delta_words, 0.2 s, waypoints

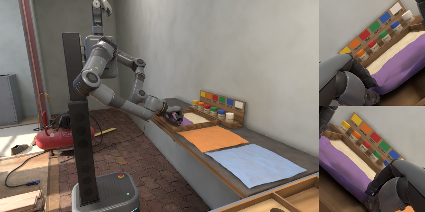R 104 380 1107, 38 91 16, 78 -40 48, 0, tips 17 40 123, 24 55 124, 6 52 125, -13 42 58. L 39 381 1271, 38 91 14, -86 40 -31, 0, tips 16 -38 124, 24 -53 125, 6 -53 124, -13 -42 58. Base. Camera 1218, 0 25 97, 100 1 0

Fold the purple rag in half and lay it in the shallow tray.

R left 2 down 1 near 1 tipaway 0 open 24t500486500i501514500m500517500r500499506 L left 2 down 1 near 1 tipaway 0 open 23t500512500i501485500m500484500r500501506 B500500500
